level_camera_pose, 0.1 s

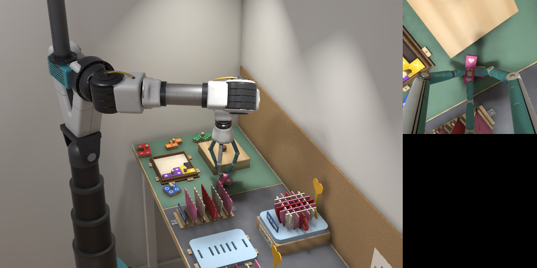R 79 1322 1855, 0 100 0, 72 0 -69, 23, tips 0 -18 200, 15 9 199, -15 9 199. Base. Camera 1375, 0 53 85, 100 0 0
R520831714500600500572500431023t500500500i500500500m500500500 B500500500

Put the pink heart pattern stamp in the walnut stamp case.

R520835714500600500572500431017t500503500i499499500m501499500
